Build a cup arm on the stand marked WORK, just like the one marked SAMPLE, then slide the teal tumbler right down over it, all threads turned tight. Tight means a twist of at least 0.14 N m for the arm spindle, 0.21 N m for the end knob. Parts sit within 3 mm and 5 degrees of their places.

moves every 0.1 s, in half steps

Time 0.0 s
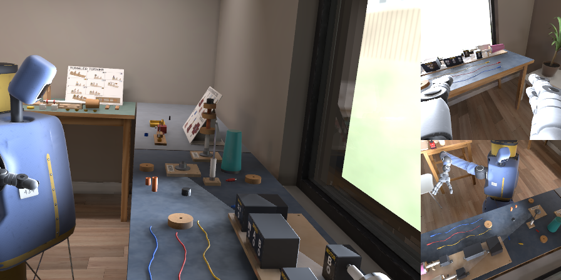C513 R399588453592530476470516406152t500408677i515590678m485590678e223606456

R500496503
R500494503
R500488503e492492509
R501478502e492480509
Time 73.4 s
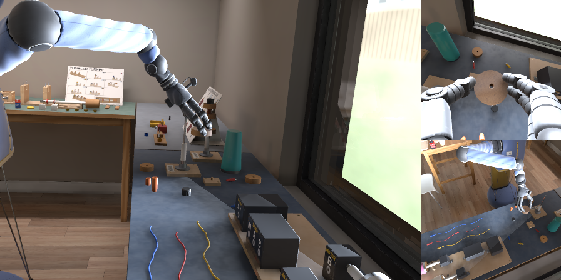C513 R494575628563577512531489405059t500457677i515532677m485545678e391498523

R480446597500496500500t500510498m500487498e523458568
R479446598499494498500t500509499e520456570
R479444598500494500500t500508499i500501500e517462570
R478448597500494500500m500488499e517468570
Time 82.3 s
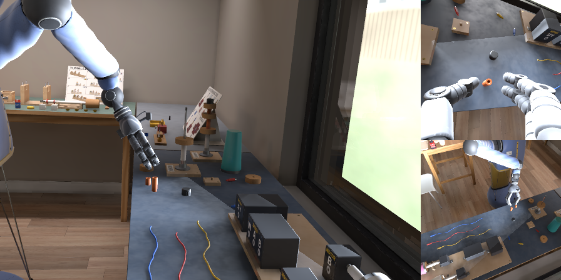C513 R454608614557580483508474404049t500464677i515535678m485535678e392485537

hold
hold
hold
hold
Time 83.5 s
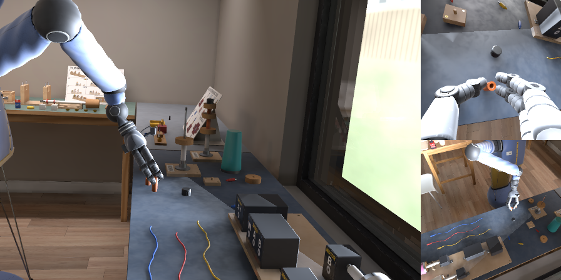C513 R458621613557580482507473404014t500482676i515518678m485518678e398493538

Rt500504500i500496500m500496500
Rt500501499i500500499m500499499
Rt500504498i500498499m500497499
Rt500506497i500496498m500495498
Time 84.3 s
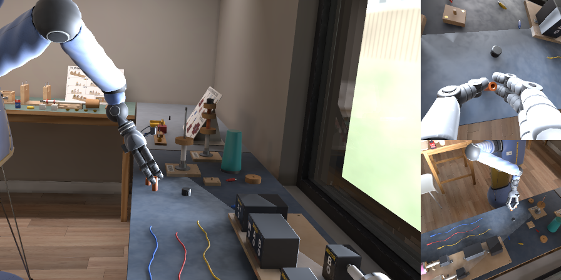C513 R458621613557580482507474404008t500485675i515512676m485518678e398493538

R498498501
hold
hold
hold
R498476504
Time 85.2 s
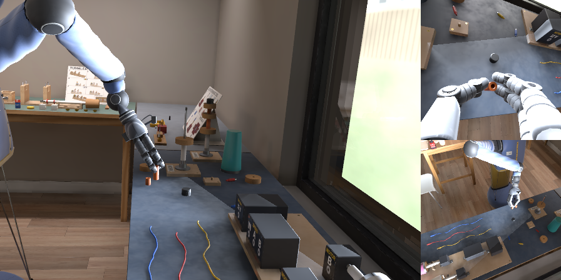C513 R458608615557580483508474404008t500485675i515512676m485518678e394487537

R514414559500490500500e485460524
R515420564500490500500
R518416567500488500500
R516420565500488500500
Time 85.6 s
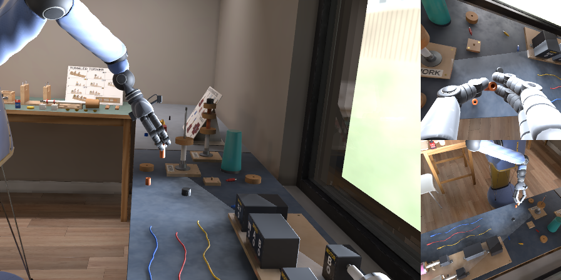C513 R462592628558581487515474405008t500485675i515512676m485518678e391478543

R518418567499488498500e491466532
R516418568499488498500e491466534
R515420566500490500500e491470532
R516418565502490499500t500504499i500499500m500492497e492474529
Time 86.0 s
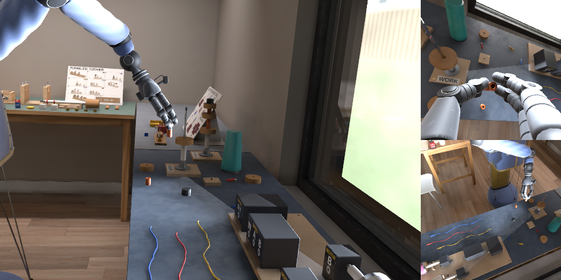C513 R466575642559580492523474406008t500485675i515512676m485518678e389470551

R516420565500488500500e493476530
R516420568500488500500e492476533
R516418568500488500500e490472537
R514424562500490497500e475456544
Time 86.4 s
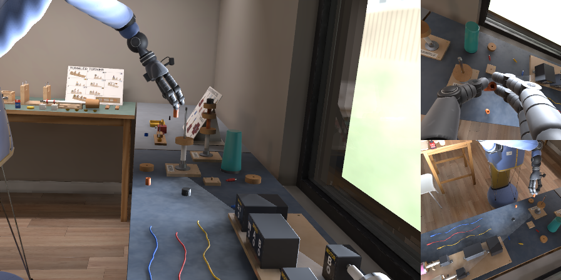C513 R470559656559581497531474409008t500484676i515511676m485517678e386464559

R512432556500490497500e472454543
R508448541502492499500e483472528
R505464526e495490514
R504484512500498500500
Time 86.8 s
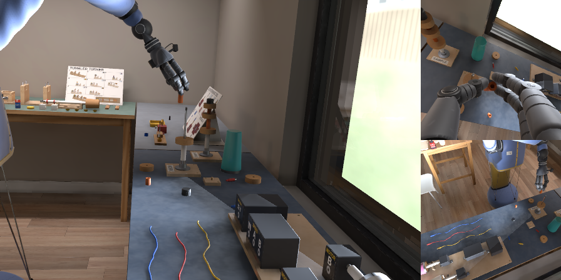C513 R473548665559580500535474410008t500484676i515511676m485517678e382456566

R499494506
hold
hold
hold
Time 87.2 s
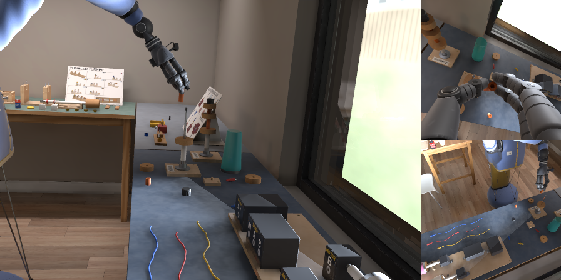C513 R473547665559581500536474410008t500484676i515511676m485517678e382456567

hold
hold
R504504519499500498500
R513508540496500498500
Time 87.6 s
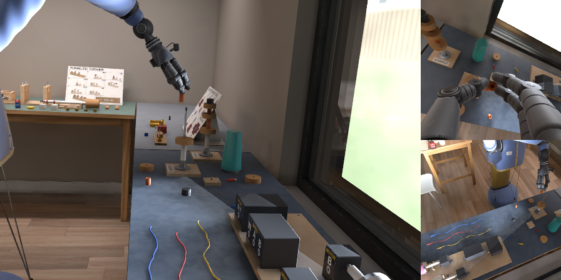C513 R473548666560580500536473410008t500484676i515511676m485517678e382456568

R519514556493500498500
R520516557493500498500
R514518539494500499500
R503520518
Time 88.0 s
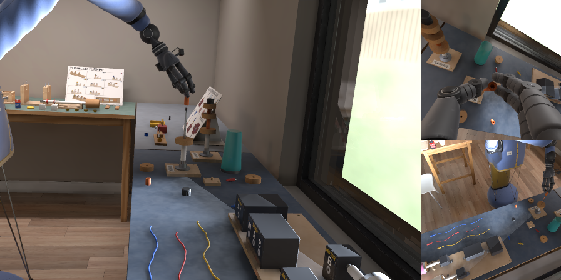C513 R478552677560580496536469412008t500484676i515511676m485517678e386457582

R498518504
R497516502500500497500
R498522504
R498534504
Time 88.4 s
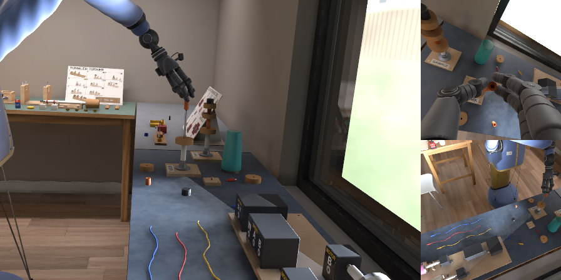C513 R478556677561579496535469412008t500484676i515511676m485517678e388459583

R498556501e522524503
R498574501e529532506
R497584502e535538506
R498586501e538542507
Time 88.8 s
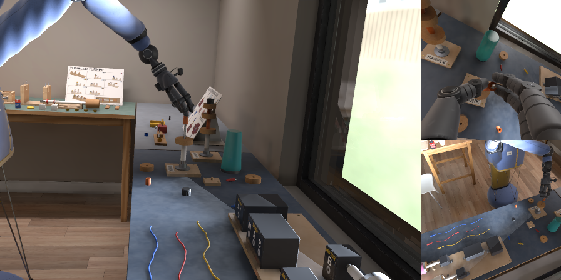C513 R478573677561579496535469412008t500484676i515511676m485517678e394464584

R498576501e532538506
R497562502e528534507
R497540502e520524503
R497524502
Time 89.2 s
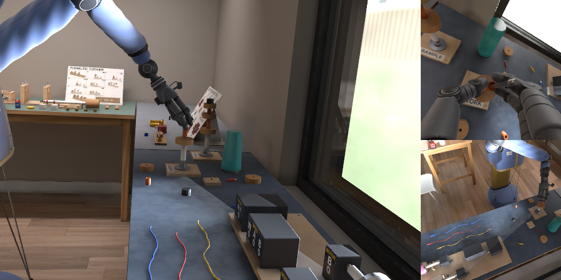C513 R478585677561579496535469412008t500484676i515511676m485517677e399470586

R498510501
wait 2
Rm500494498
Rt500501500m500498500
Rt500499500i500501500m500501500
Rt500498500i500503500m500502500
Rt500496500i500504500m500503500
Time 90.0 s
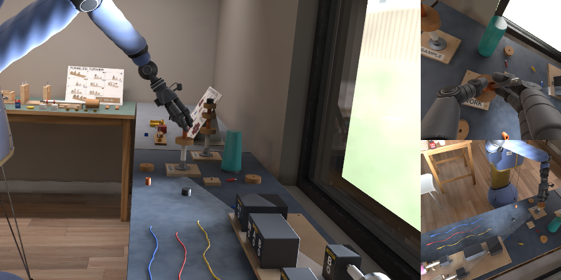C513 R478586677561579496535469412010t500483676i515512676m485519678e399471586

Rt500496500i500505500m500504500
Rt500487500i500514501m500512500
Rt500480500i500523502m500520500
Rt500475500i500529502m500525500
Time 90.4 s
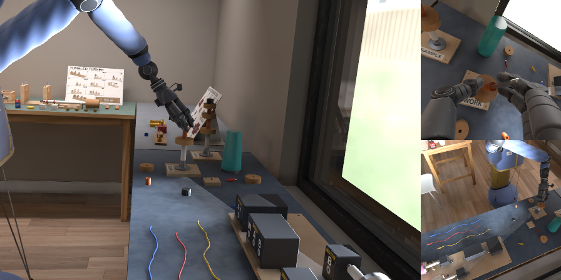C513 R478586677561579496535469412027t500474676i515521676m485526678e399471586

Rt500473500i500530501m500527500
Ri500521500m500518500
Rt500489500i500512500
hold
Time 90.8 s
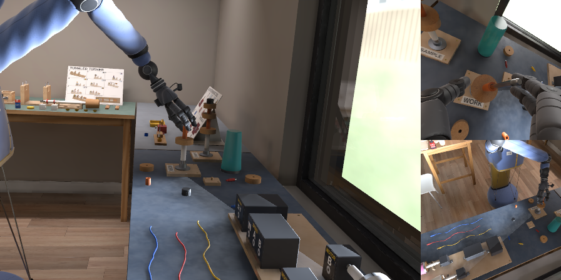C513 R478586677561579496535469412087t500444677i515554678m485555678e399471586

Ri500502500
R497496502
R494494502
R491490502
R484480502
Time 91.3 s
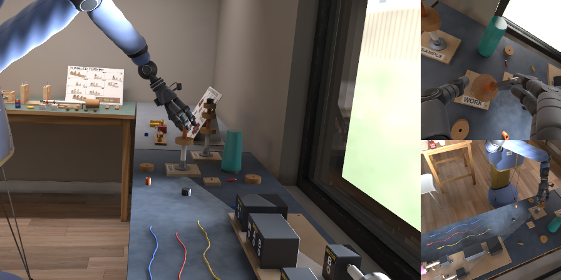C513 R478586677561579496535469412090t500443677i515556678m485555678e399471586

R477468502
R463452498
R452442486
R458456451501498502500
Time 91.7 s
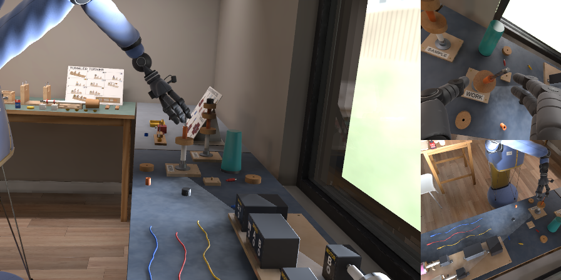C513 R472579676561579496535469412090t500443677i515556678m485555678e394465583

R476480418e476496405
R492502396501498502500e480510393
R502512396501498502500e483522390
R520522407503496500500e493538393
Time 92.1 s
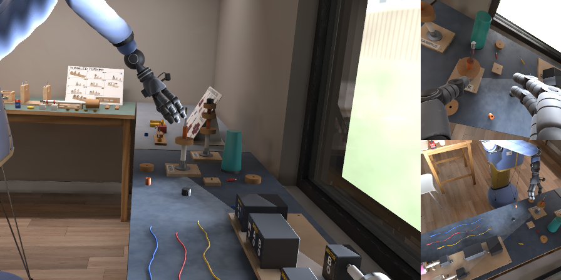C513 R468576656561580499537470412090t500443677i515556678m485555678e389466562

R541530422504494499500e501550402
R566536451506494501500e517558430
R583542480507492500500e530562460
R592544506507492500500e538562484
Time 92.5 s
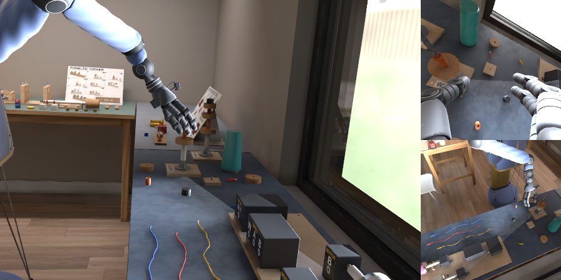C513 R481584645560580505542474413090t500443677i515556678m485555678e392476548

R590542517507492500500e540560497
R591540522507492500500e541558504
R593540520508490497500e540558507
R591542522508490497500e540558510
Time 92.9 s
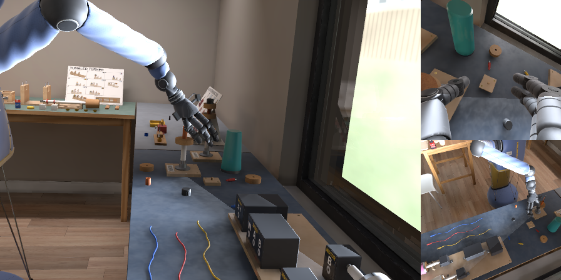C513 R501594648559580512547478414090t500443677i515556678m485555678e400487549

R591540522508490497500e540560513
R591540522509492498500e540562517
R591540522509492498500e538560521
R594540522509492498500e540564527
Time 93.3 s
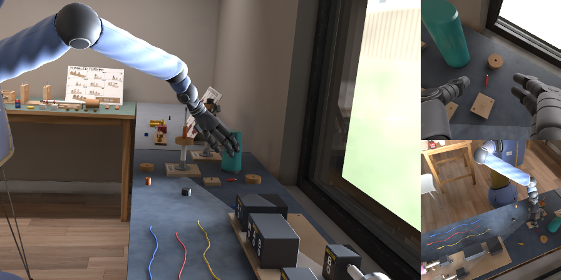C513 R520603652558579519552483416090t500443677i515556678m485555678e408498554

R592540523508490497500e540564533
R586538521508492497500e535560534
R577534520508492497500
R558522517508494497500
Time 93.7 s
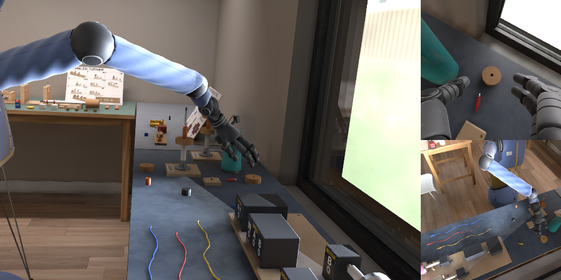C513 R537611656557578526556486418090t500443677i515556678m485555678e415509561

R537512512
R516504508
hold
hold
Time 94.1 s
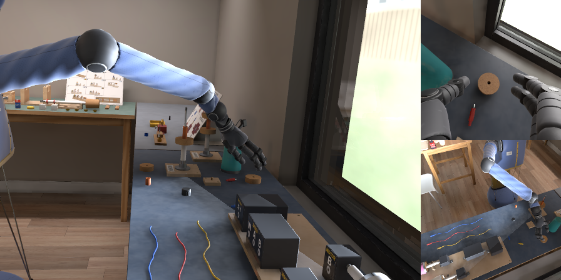C513 R544615657557577529558488419090t500443677i515556678m485555678e417512563

hold
hold
R505514506t500508500i500492500m500492500
R510530510500498500500t500512500i500488500m500488500
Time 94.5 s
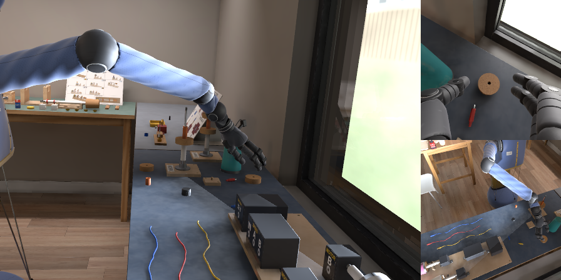C513 R545615658557577529558488419087t500444677i515554678m485554678e417513564

R514544512t500512500i500488500m500488500
R516544511t500512500i500488500m500488500
R510540507t500507500i500494500m500494500
R506528505
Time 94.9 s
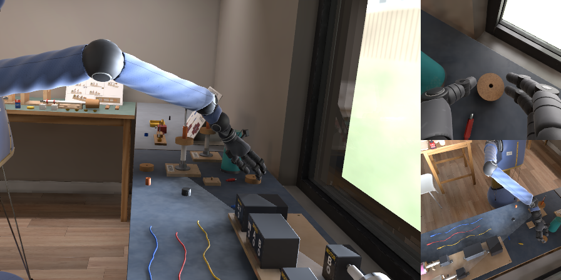C513 R548626660556577529559488420058t500459677i515540678m485540678e420520568

R501512504t500503500i500497500m500497500
Rt500501500i500495500m500499500
Ri500499500m500499500
R498498501t500505499i500498499m500496499
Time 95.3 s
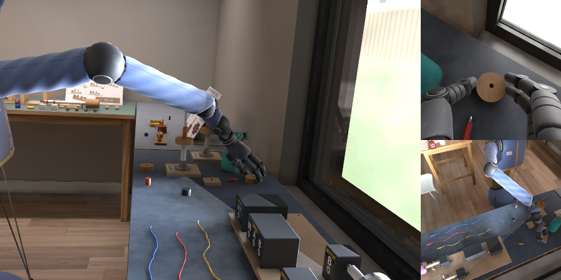C513 R548627660557577529558488420057t500460677i515537678m485541678e420521568

Rt500509498i500496499m500492499
Rt500512497i500493498m500490498
Rt500510498
Rt500511498i500495499m500488498
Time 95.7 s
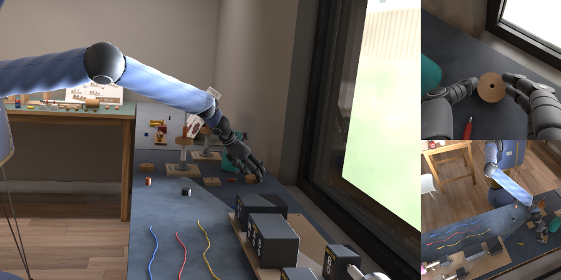C513 R549628660557577529558488420051t500463676i515531676m485542678e420521568

Rm500487498
Rm500486498
R498492501
R496474501
R493452500
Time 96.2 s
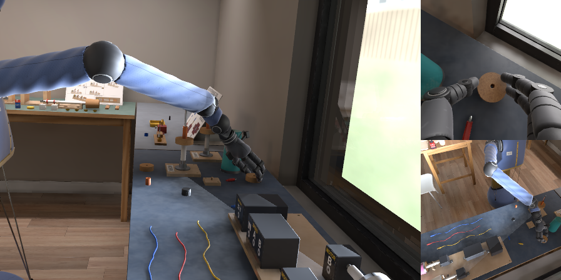C513 R548625660557577529558488420050t500464676i515529676m485542678e420520568

R479426496500502500500
R462410489500504500500
R441408482500506500500
R426418475498508501500
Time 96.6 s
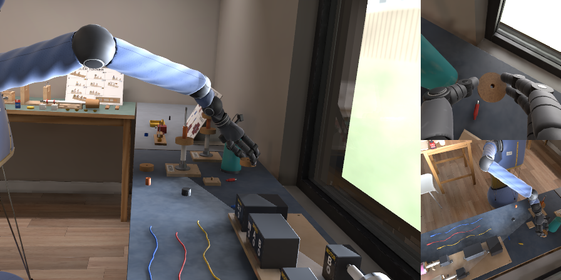C513 R539608657558576528556488418049t500464676i515529676m485542678e415510561

R419424476498508501500e462444453
R417422480500508500500e459442456
R419420486500510503500
R418420494500510503500
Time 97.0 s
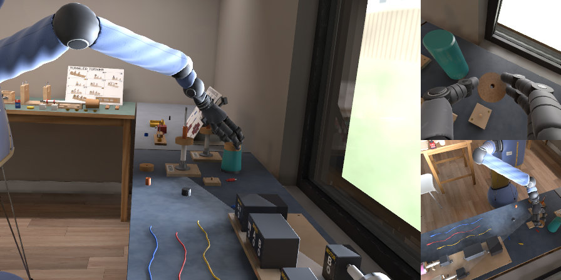C513 R523592653560577524550488414049t500464676i515529676m485542678e406497551

R418418507500510503500
R418418517498508501500
R424416529498508501500
R427418540498510501500
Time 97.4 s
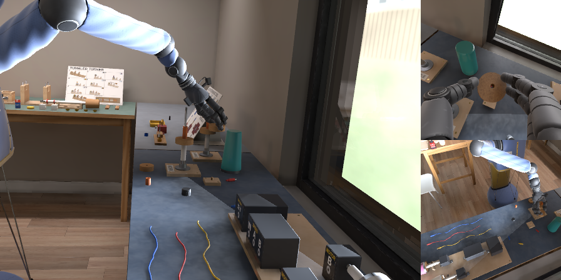C513 R507575656561576521545488412049t500464676i515529676m485542678e398486548

R430422550498510501500e479442538
R432424556498508501500
R436426555500508503500
R441432552500508503500
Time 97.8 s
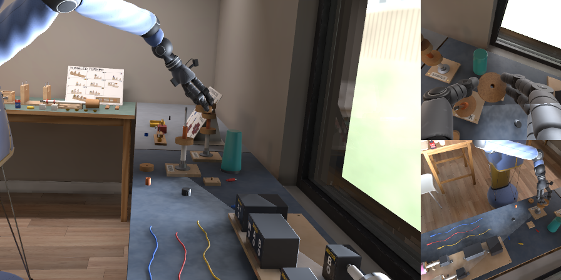C513 R493560667562577517540488409049t500464676i515529676m485542678e393474556

R456448538498506501500
R471466524498504501500
R485484514
R493492508
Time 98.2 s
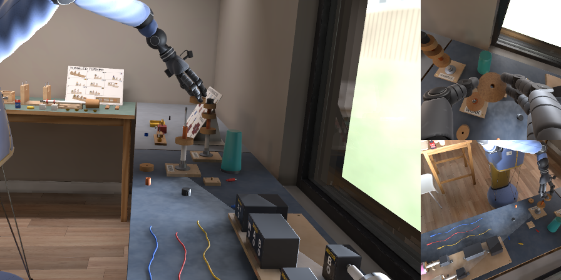C513 R488554671562577515537488408049t500464676i515529676m485542678e391468561

hold
hold
hold
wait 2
R482502509
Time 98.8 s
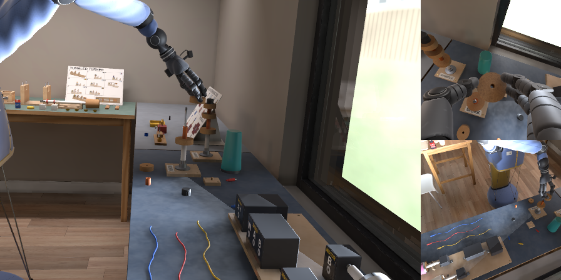C513 R488554671562577515537488408049t500464676i515529676m485542678e391468561

R464506519
R450510527e498492514
R449514526e498490517
R462518519e503500510
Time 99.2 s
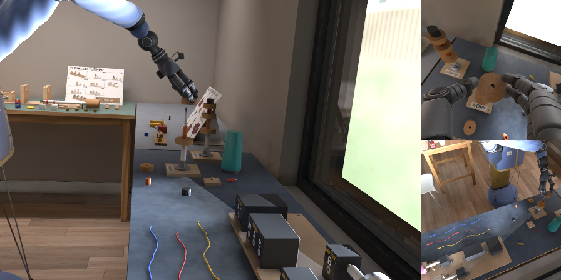C513 R479557676562577515537488408049t500464676i515529676m485542678e390466564

R480522510
R494522505
R498518501
R497518502
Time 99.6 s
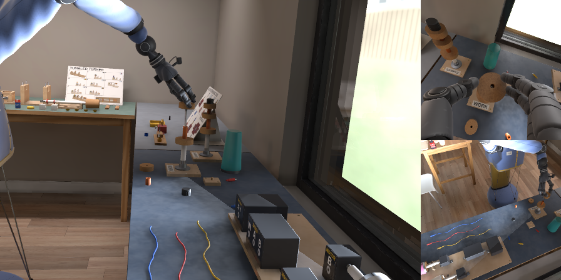C513 R478562677562577515537488408049t500464676i515529676m485542678e391467564

R497526502
R497546502
R498564501
R498564501
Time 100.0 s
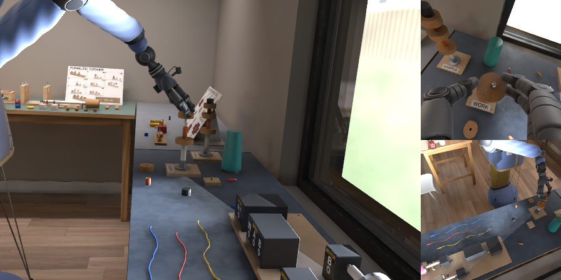C513 R478573677562577515537488408049t500464676i515529676m485542678e395472565

R500552503e519524506
R497536502
R497522502
R498508501t500508498m500485497
